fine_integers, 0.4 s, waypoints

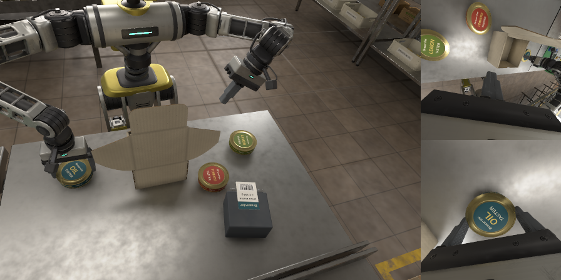R 376 -289 27, 0 0 -100, -9 -100 0, 98. L 411 172 237, -5 -52 -85, -9 -85 52, 0. Base. Camera 940 -164 745, -57 34 -75, 39 91 12
37584,-28853,2742,31366,-1490,-3,9841,41123,17214,23703,25884,-1321,-386,0,0,0,0

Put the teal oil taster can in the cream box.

37791,-26687,7783,31370,-1605,-12,8500,41130,17211,23704,25885,-1322,-387,0,-38,0,5
